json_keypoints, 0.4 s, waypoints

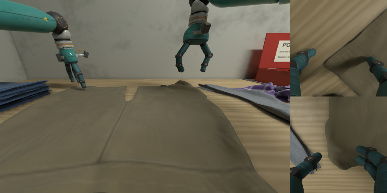R 615 -186 922, -9 0 -100, 0 100 0, 69, tips 0 -44 146, 12 43 147, -12 42 147. L 684 320 851, 13 -7 -99, -70 -71 -4, 112, tips 0 67 145, 12 -53 148, -12 -70 143. Base. Head 0 20. Camera 190 0 957, 94 0 -34, 0 -100 0
{"right": {"points": [625.7, -186.6, 1041.9, 615.0, -231.0, 922.4, 614.6, -141.9, 922.5], "thumb": [0.0, -43.5, 145.8], "index": [11.5, 42.9, 146.8], "middle": [-11.5, 42.5, 146.7]}, "left": {"points": [668.5, 328.4, 969.7, 637.5, 272.5, 848.6, 730.0, 366.6, 853.5], "thumb": [0.0, 67.4, 145.0], "index": [11.5, -53.4, 148.3], "middle": [-11.5, -70.2, 143.2]}, "base": [0.0, 0.0, 0.000], "head": [0.000, 0.350]}

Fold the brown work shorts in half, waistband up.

{"right": {"points": [623.8, -186.3, 1041.9, 614.3, -231.2, 922.3, 613.9, -141.5, 922.3], "thumb": [0.0, -43.7, 145.8], "index": [11.5, 43.4, 146.7], "middle": [-11.5, 43.5, 146.5]}, "left": {"points": [666.9, 324.8, 994.0, 643.1, 265.6, 873.2, 725.7, 366.5, 878.0], "thumb": [0.0, 64.2, 146.1], "index": [11.5, -62.8, 146.9], "middle": [-11.5, -63.3, 146.6]}, "base": [0.0, 0.4, 0.000], "head": [0.001, 0.352]}
